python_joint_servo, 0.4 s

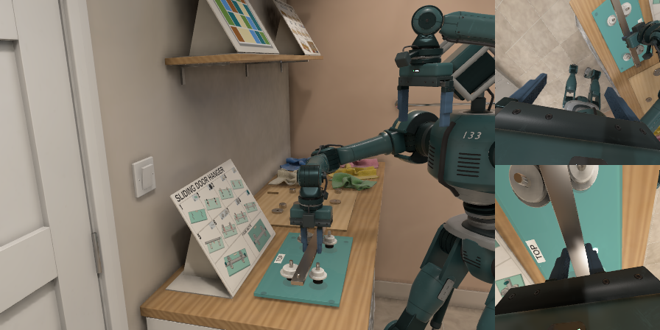R joints 77 20 -76 75 -104 95 5, 539 -89 61, 0 2 -100, -74 67 1, 30. L joints 156 25 -123 83 -35 102 -135, 390 148 434, 0 0 -100, 0 -100 0, 110. Torso joints 382. Base. Camera 1125 869 570, -38 -90 -23, -92 40 -5
right.servo_j([1.345, 0.351, -1.330, 1.305, -1.807, 1.656, 0.086])
right.gripper.move(0.030)
left.servo_j([2.722, 0.443, -2.151, 1.448, -0.604, 1.776, -2.348])
left.gripper.move(0.110)
torso.move(0.382)
base.move(0.000, 0.000, 0.000)

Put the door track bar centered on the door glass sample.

right.servo_j([1.336, 0.350, -1.335, 1.303, -1.814, 1.645, 0.086])
right.gripper.move(0.020)
left.servo_j([2.723, 0.445, -2.151, 1.451, -0.603, 1.775, -2.347])
